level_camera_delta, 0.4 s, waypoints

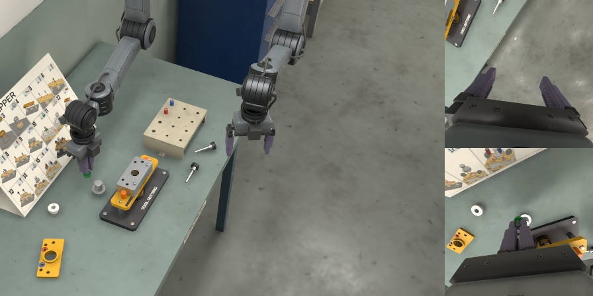R -287 1354 1206, 0 100 -1, 53 1 85, 10. L 168 1168 1139, 0 100 0, 99 0 15, 94. Base. Camera 1461, 6 72 70, 100 -8 0

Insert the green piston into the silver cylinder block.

R623440489501481499490 L500500500 B500500500
